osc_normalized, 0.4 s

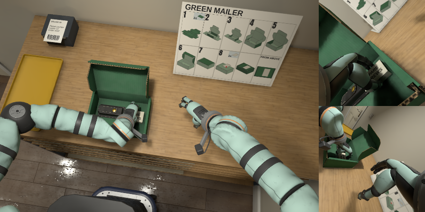R 475 -263 189, 13 12 -98, 75 64 17, 68, tips 12 -1 105, 18 80 105, 4 79 105. L 497 -64 26, 10 1 -99, -99 0 -10, 39, tips 13 -12 104, 18 -64 105, 3 -64 105. Base. Camera 214 -200 950, 34 5 -94, 14 -99 0

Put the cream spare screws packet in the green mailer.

[-0.003, 0.001, 0.001, 0.000, 0.000, 0.000, -0.67, 0.000, 0.000, 0.000, 0.000, 0.000, 0.000, 0.000, 0.000, 0.000, 0.042, 0.001, -0.044, 0.000, 0.000, 0.000, 0.39, 0.000, 0.000, 0.000, 0.000, 0.000, 0.000, 0.000, 0.000, 0.000, 0.000, 0.000, 0.000]
